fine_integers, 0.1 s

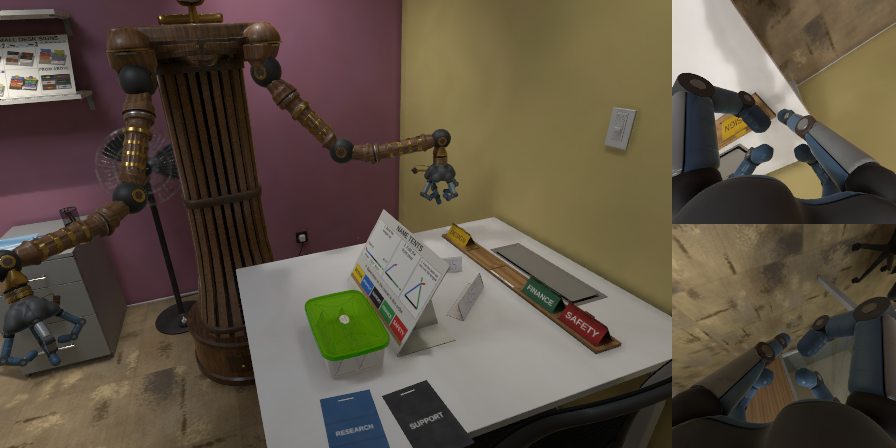R 739 -579 83, 41 22 -88, 78 42 47, 14, tips 0 0 179, 34 0 132, 0 34 132, -34 0 132. L 446 872 144, -1 5 -100, -100 -10 0, 15, tips 0 0 179, 34 0 132, 0 -34 132, -34 0 132. Base. Camera 1784 -160 814, -84 33 -42, 39 92 -5
73929,-57933,8283,14522,24264,6082,1439,0,24,17908,3437,6,13174,24,3424,13195,-3400,-1,13166,44620,87214,14383,-23041,20854,683,1478,0,-12,17862,3449,-39,13231,-2,-3450,13216,-3420,-20,13224,0,0,0

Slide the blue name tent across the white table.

74005,-57797,8305,14516,24287,6043,1395,0,25,17909,3468,5,13155,24,3432,13187,-3409,1,13165,44634,87310,14252,-23049,20854,660,1481,0,-28,17922,3444,-48,13279,5,-3461,13207,-3391,-39,13266,856,-5449,965
